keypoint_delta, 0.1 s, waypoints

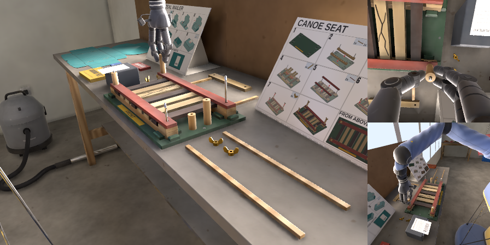R -107 302 1238, -1 100 -1, -50 0 86, 16, tips 0 -18 177, 15 20 178, -15 20 178. Base. Camera 1244, -3 43 90, 100 8 0

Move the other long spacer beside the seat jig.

R500500500497501506503501494t500504500i500497500m500497500 B500500500
